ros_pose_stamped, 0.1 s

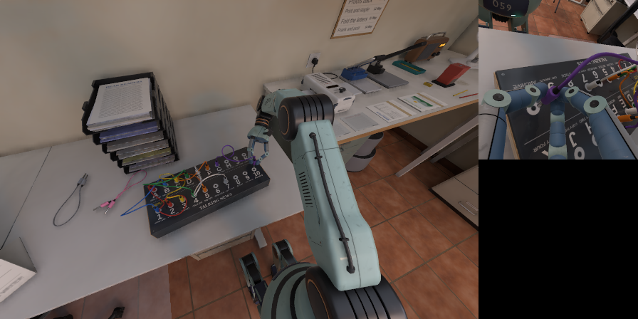R 427 -9 855, -67 52 -53, 59 80 4, 6, tips 0 -22 146, 5 1 147, -5 2 148. Base. Camera 54 184 1393, 58 -21 -79, -34 -94 0
pose: {position: {x: 0.4274, y: -0.0091, z: 0.8553}, orientation: {x: -0.265, y: -0.834, z: -0.168, w: 0.453}}
gripper: {position: 0.0062}
thumb: {thumb_x: 0.0000, thumb_y: -0.0224, thumb_z: 0.1460}
index: {index_x: 0.0052, index_y: 0.0012, index_z: 0.1470}
middle: {middle_x: -0.0052, middle_y: 0.0017, middle_z: 0.1475}
base: {forward: 0.0000, left: 0.0000, turn_left: 0.000}

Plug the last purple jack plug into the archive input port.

pose: {position: {x: 0.4264, y: -0.0088, z: 0.8472}, orientation: {x: -0.265, y: -0.835, z: -0.166, w: 0.453}}
gripper: {position: 0.0172}
thumb: {thumb_x: 0.0000, thumb_y: -0.0068, thumb_z: 0.1389}
index: {index_x: -0.0187, index_y: -0.0101, index_z: 0.1298}
middle: {middle_x: 0.0189, middle_y: -0.0110, middle_z: 0.1291}
base: {forward: -0.0001, left: 0.0001, turn_left: 0.000}
